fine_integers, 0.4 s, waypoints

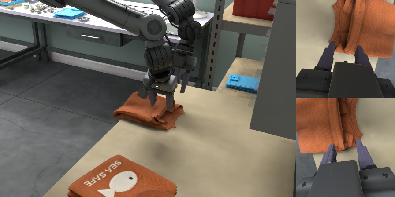R 646 -75 845, -5 37 -93, 100 0 -5, 47. L 648 58 844, -5 -38 -92, -100 1 5, 47. Base. Camera 964 -964 1366, -34 81 -47, 92 40 4
64601,-7458,84485,-20039,-19786,-3346,4669,64786,5776,84443,19864,-19894,3391,4709,0,0,0

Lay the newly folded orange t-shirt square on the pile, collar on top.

65095,-8112,86034,-20200,-20317,-4456,4969,65319,6591,86057,20072,-20454,4331,5009,0,11,1
